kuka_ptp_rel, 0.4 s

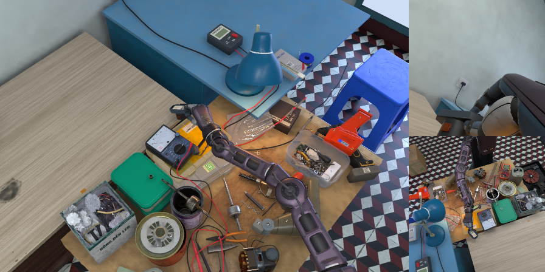R joints 93 35 -113 40 -15 -25 136, 795 -372 145, 83 -13 -55, 49 -33 81, 1, tips 13 29 104, 14 49 104, 6 37 53, -9 36 47, -19 35 42. Torso joints 340. Camera 246 240 1244, 33 -44 -84, -76 -65 4

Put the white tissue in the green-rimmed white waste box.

PTP_REL {A1 0.45, A2 2.55, A3 0.41, A4 4.92, A5 -1.89, A6 -2.48, A7 -0.07}
GRIP(0.0)
